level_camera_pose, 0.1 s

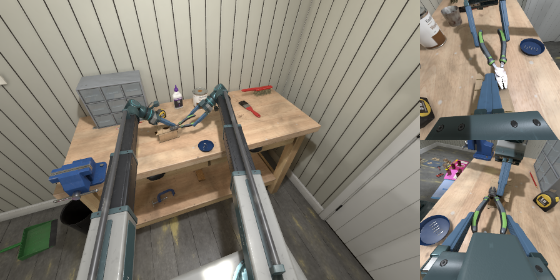R -109 608 817, -72 59 -37, -47 -2 88, 74. L -216 622 792, 71 65 25, 34 0 -94, 0. Camera 1574, 0 68 73, 100 0 0
R473652454428559463453498588074 L446656448571565525534500406000

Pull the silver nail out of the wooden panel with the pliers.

R473651455427558463454499589066 L446657448570567525533500406000
